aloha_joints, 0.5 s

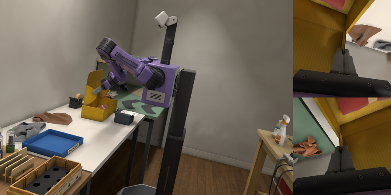R joints 109 62 70 126 -86 -87 102, 501 -216 195, 46 -5 -89, 13 99 1, 6. L joints 119 18 59 125 -91 -98 157, 475 60 190, 71 19 -68, -26 97 -1, 5. Torso joints 765. Base. Camera -161 1491 554, 19 -96 -22, -96 -23 17
[2.074, 0.309, 1.028, 2.174, -1.590, -1.712, 2.739, 0.05, 1.898, 1.074, 1.224, 2.205, -1.503, -1.524, 1.780, 0.07, 0.765, 0.000, 0.000, 0.000]

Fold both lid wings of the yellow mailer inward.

[2.087, 0.134, 1.035, 2.003, -1.346, -1.811, 2.933, 0.08, 1.932, 0.936, 1.188, 2.154, -1.441, -1.636, 2.124, 0.08, 0.765, 0.000, 0.000, 0.000]
